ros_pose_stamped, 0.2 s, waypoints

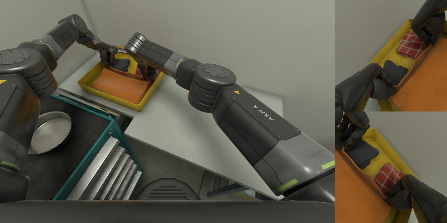R 614 112 38, -14 2 -99, 98 -13 -14, 0, tips 15 40 125, 23 50 126, 4 50 125, -13 47 122, -28 49 109. L 677 297 59, -13 10 -99, -79 59 16, 0, tips 15 -36 125, 20 -50 126, 5 -48 125, -13 -47 122, -28 -49 109. Base. Head 0 55. Camera 74 3 532, 56 0 -83, 0 -100 0
right_pose: {position: {x: 0.6137, y: 0.1118, z: 0.0380}, orientation: {x: -0.749, y: -0.659, z: 0.046, w: 0.052}}
right_gripper: {position: 0.0000}
right_thumb: {thumb_x: 0.0155, thumb_y: 0.0401, thumb_z: 0.1252}
right_index: {index_x: 0.0225, index_y: 0.0503, index_z: 0.1257}
right_middle: {middle_x: 0.0037, middle_y: 0.0501, middle_z: 0.1252}
right_ring: {ring_x: -0.0128, ring_y: 0.0473, ring_z: 0.1219}
right_little: {little_x: -0.0276, little_y: 0.0491, little_z: 0.1091}
left_pose: {position: {x: 0.6774, y: 0.2974, z: 0.0585}, orientation: {x: 0.449, y: -0.890, z: -0.071, w: 0.034}}
left_gripper: {position: 0.0000}
left_thumb: {thumb_x: 0.0147, thumb_y: -0.0364, thumb_z: 0.1250}
left_index: {index_x: 0.0201, index_y: -0.0504, index_z: 0.1256}
left_middle: {middle_x: 0.0045, middle_y: -0.0480, middle_z: 0.1253}
left_ring: {ring_x: -0.0125, ring_y: -0.0472, ring_z: 0.1220}
left_little: {little_x: -0.0276, little_y: -0.0490, little_z: 0.1093}
base: {forward: 0.0000, left: 0.0000, turn_left: 0.000}
head: {pan: 0.001, tilt: 0.960}

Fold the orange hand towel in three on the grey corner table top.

right_pose: {position: {x: 0.6131, y: 0.1117, z: 0.0409}, orientation: {x: -0.749, y: -0.658, z: 0.045, w: 0.052}}
right_gripper: {position: 0.0002}
right_thumb: {thumb_x: 0.0173, thumb_y: 0.0647, thumb_z: 0.1149}
right_index: {index_x: 0.0196, index_y: 0.0363, index_z: 0.1200}
right_middle: {middle_x: 0.0044, middle_y: 0.0442, middle_z: 0.1221}
right_ring: {ring_x: -0.0128, ring_y: 0.0472, ring_z: 0.1220}
right_little: {little_x: -0.0270, little_y: 0.0494, little_z: 0.1090}
left_pose: {position: {x: 0.6765, y: 0.2971, z: 0.0616}, orientation: {x: 0.449, y: -0.890, z: -0.071, w: 0.035}}
left_thumb: {thumb_x: 0.0171, thumb_y: -0.0609, thumb_z: 0.1152}
left_index: {index_x: 0.0193, index_y: -0.0353, index_z: 0.1196}
left_middle: {middle_x: 0.0048, middle_y: -0.0418, middle_z: 0.1218}
left_ring: {ring_x: -0.0125, ring_y: -0.0471, ring_z: 0.1220}
left_little: {little_x: -0.0275, little_y: -0.0490, little_z: 0.1093}
base: {forward: -0.0002, left: 0.0001, turn_left: 0.000}
